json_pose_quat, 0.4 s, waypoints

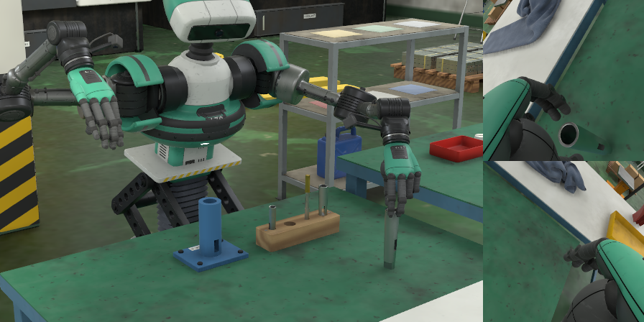R 407 -469 1102, 0 0 -100, 100 0 0, 96, tips 15 -12 123, 21 106 124, 4 106 125, -13 107 122, -28 104 102. L 695 79 909, 0 -1 -100, -82 58 0, 50, tips 15 -14 124, 24 -79 125, 6 -79 125, -10 -40 66, -22 -39 59. Camera 1819 -1198 1534, -76 58 -30, 61 79 0
{"right": {"position": [0.407, -0.469, 1.102], "rotation": [0.000, -0.707, -0.707, 0.000], "gripper": 0.096, "thumb": [0.015, -0.012, 0.123], "index": [0.021, 0.106, 0.124], "middle": [0.004, 0.106, 0.125], "ring": [-0.013, 0.107, 0.122], "little": [-0.028, 0.104, 0.102]}, "left": {"position": [0.695, 0.079, 0.909], "rotation": [0.002, 0.459, -0.889, 0.003], "gripper": 0.050, "thumb": [0.015, -0.014, 0.124], "index": [0.024, -0.079, 0.125], "middle": [0.006, -0.079, 0.125], "ring": [-0.010, -0.040, 0.066], "little": [-0.022, -0.039, 0.059]}}

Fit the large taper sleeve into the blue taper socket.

{"right": {"position": [0.406, -0.469, 1.102]}, "left": {"position": [0.695, 0.079, 0.895], "rotation": [0.002, 0.459, -0.888, 0.004], "gripper": 0.039, "thumb": [0.015, -0.020, 0.124], "index": [0.024, -0.074, 0.125], "middle": [0.006, -0.075, 0.125], "little": [-0.021, -0.039, 0.058]}}
